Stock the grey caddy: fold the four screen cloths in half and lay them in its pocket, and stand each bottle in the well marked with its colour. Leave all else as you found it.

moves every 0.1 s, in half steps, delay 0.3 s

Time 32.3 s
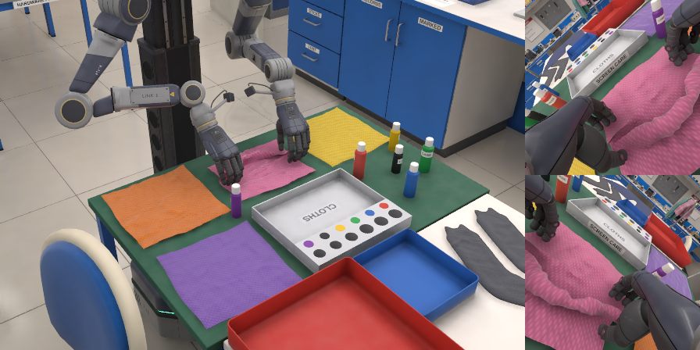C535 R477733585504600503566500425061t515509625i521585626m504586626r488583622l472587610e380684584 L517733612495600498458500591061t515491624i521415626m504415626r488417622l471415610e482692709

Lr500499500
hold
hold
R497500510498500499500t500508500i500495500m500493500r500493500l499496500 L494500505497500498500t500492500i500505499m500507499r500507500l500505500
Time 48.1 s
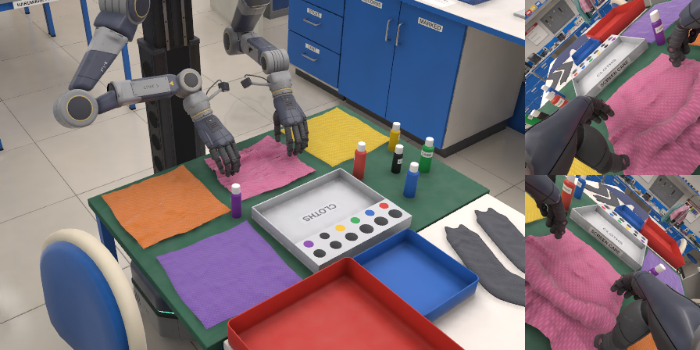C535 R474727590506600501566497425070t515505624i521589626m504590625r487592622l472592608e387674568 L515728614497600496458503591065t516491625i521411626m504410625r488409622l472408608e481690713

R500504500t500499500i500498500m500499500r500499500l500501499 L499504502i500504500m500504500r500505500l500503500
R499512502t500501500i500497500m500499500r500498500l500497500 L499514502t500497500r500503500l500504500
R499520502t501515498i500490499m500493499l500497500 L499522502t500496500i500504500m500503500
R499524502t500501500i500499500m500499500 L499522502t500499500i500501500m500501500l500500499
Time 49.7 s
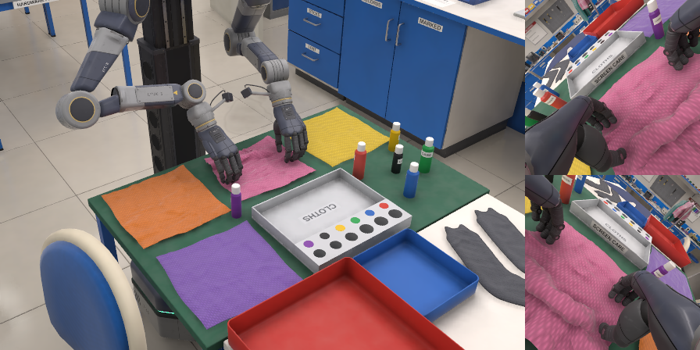C535 R476735589506600502566497425043t515518624i521575625m504576625r487576622l472578609e387675569 L515735613497600496458503591044t515483624i521425626m504425625r488424622l472422609e481690712

R502498497t502518493i499488497m500490498r500494500l500494500 L502500497t502479492i500513497m500510498r500505500l500505500
R501498498t500503500i500495499m500493499r500493500l500493500 L501498498t500494499i500507499m500507499r500506500l500507500
R503500500t500497503i500496500m500496500r500493500l500493500 L500500500t500502502i500504500r500507500l500507500
R504500498t499493504i500499500m500499501r500494500l500494500 L500500497t499506504i500502501m500501501r500506500l500506500
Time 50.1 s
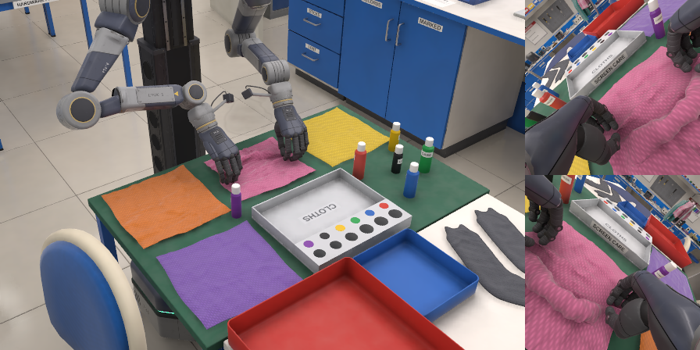C535 R477735588506600501566497425000t517550615i520559622m504566623r487570622l472572609e387675569 L516735612497600496458503591000t517451616i520442622m504434623r488431622l472429609e481691711

Rt499492504i500499500 L502500497t499507504i500501501r500505500l500504500
R501498498t499491504i500501501m500501502r500499500l500499500 L502500497t499508504i500499500m500500501r500501500l500501500
R502498497t499486505i501504502r500502500l500502500 L501502498t498514506i500496502m500497502r500498500l500498500
R504500498t500495502m500502501r500499500l500499500 L503502500t498515505i500495502m500499502r500496500l501497500
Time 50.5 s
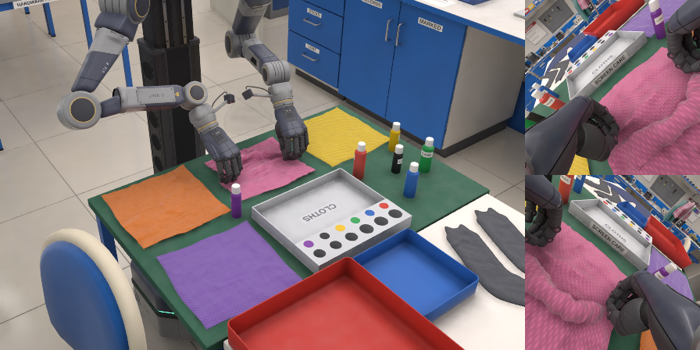C535 R477735587506600501566497425000t516546619i520558623m504561623r487561622l472563609e388676569 L516735611497600495458503591000t517453618i521443624m504439623r488439622l472437609e482692711

R503500500t501505499i500498500m500499500r500497500l500498500 L502500497t499508503i500498501m500501501r500499500l501500500
R503500500t502515495i499493498m500496499 L501502498t500495499i500503499m500501500r500505500l500505500
Rt502519493i499490497m500495498 L500502500t501486496i500508498m500503499
R502500501t501512495m500496498r500499500l500498500 L500502500i500506498l500504500
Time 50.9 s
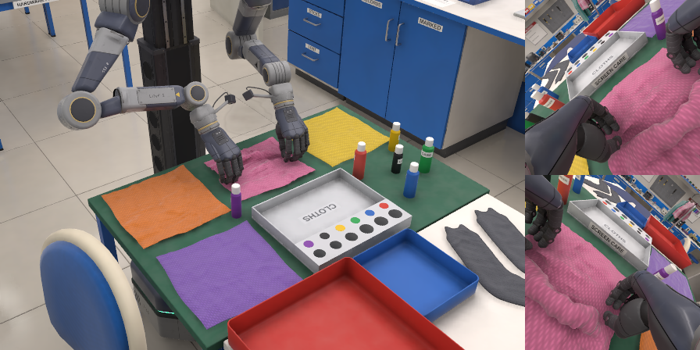C535 R478735586506600501566497425010t515537623i521561625m504563625r487561622l472563609e388676568 L517735610497600495458503590012t515466624i521439626m504438625r488438622l472436609e482692709

Rt499486505i501503502m500501502r500503500l500502500 Lt500494498i500502499m500501499r500502499
Rt499485505 Lt500501500i500499500r500502500l500502500
R499498502m500502502 Lt499503502i500498501m500499501l500501500
Ri500502500m500502501 Lt500504502r500501500
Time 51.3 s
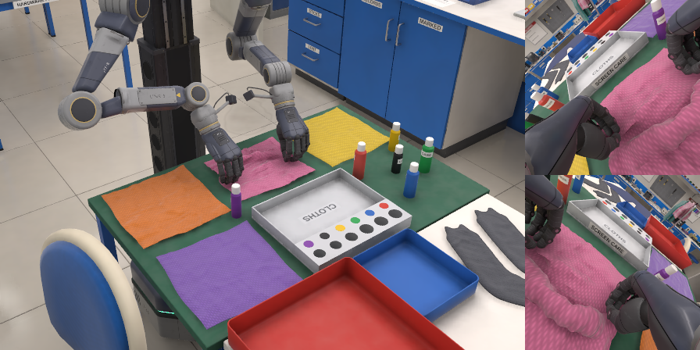C535 R478735586506600501566497425000t516546620i521558624m504558624r487559622l472561609e388676569 L517735609497600495458503591000t516456622i521444624m504441624r488443622l472442609e483692709

Rt500496501 Lt500504501i500498501
Rm500502501 Li500499501m500500501r500501500l500501500
Rm500502500 Lt500502501
R499494502t499496500 L499494502
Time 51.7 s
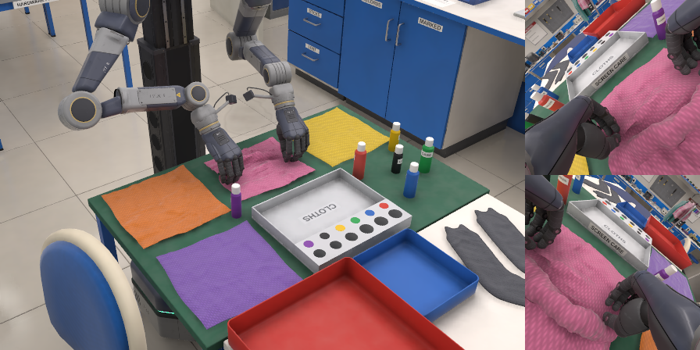C535 R478735586506600501566497425009t515535624i521560625m504559625r487561622l472563609e388676568 L517735610497600495458503591003t516459623i521443625m504440625r488445622l472443609e483692709

R499480504502500501500 L498480503502500501500t500501501
R498468506t500491500i500507500m500507500r500507500l501507500 L497468508t500503500i500498500m500498500r500498500l500498500
R493464513t500485500i500516500m500514500r500512500l500514500 L492464514t499511501i500490501m500491501r499491501l499489502
R489472519t500481500i500520500m500516500r500518500l500514500 L488472521t500522500i500481500m500483500r500480501l499481501
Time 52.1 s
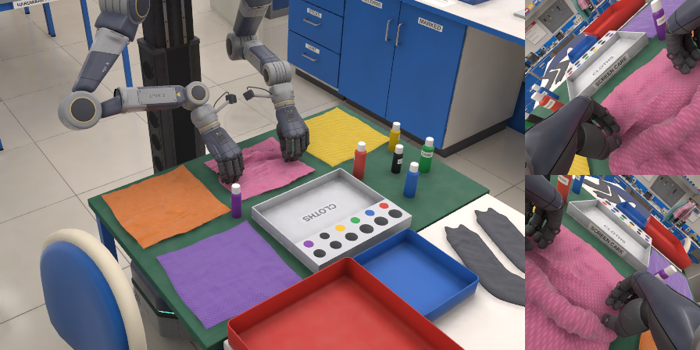C535 R478733586505600502566498425014t515532624i521561625m504561625r487561622l472563609e388676568 L517733610497600496458502591006t515462624i521442625m504440625r488446622l472444609e483693709

R488484521m500515500r500514500l500515500 L486484522t500523500i500481500m500486500r500477500l500478500
R489494519r500510499 L487494518i500485499m500486499l501486499
R491500513 L491500513r500490499l501490499
R496506509r500502500 L495506511t500503500r500495499l501495499
